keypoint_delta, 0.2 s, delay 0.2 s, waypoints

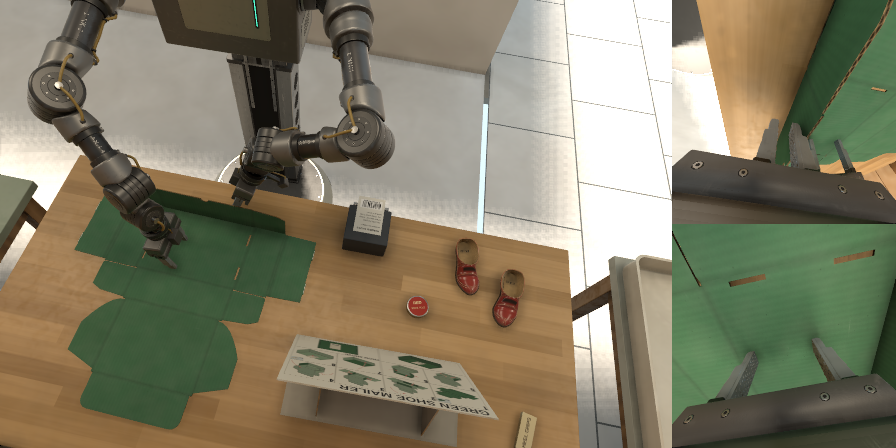R -378 1128 501, 13 99 -3, 18 0 98, 76. L -220 1071 626, -41 91 -12, -17 -21 -96, 17. Base. Camera 1144, 4 88 47, 100 -5 0

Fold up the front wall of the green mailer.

R500508501500500496501500504 L508445465497496478506506523 B500500500
